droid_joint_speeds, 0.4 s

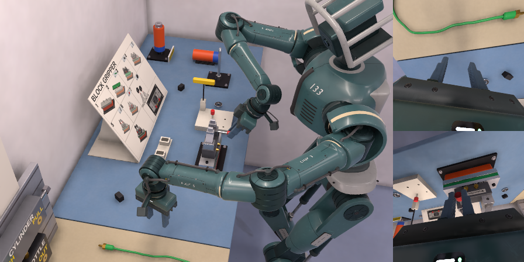R joints 102 11 -103 129 -110 94 -49, 344 -24 133, 48 -11 -87, 22 97 0, 15. L joints 94 38 -105 64 99 -80 81, 581 299 90, -1 0 -100, 83 -56 -1, 46. Torso joints 408. Base. Camera 498 1096 1161, -2 -74 -67, -100 2 2

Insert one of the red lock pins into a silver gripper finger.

[0.00, 0.09, -0.03, -0.07, -0.04, -0.07, -0.15, 1.00, 0.00, 0.00, 0.00, 0.00, 0.00, 0.00, 0.00, 0.58, 0.000, 0.000, 0.000, 0.000]
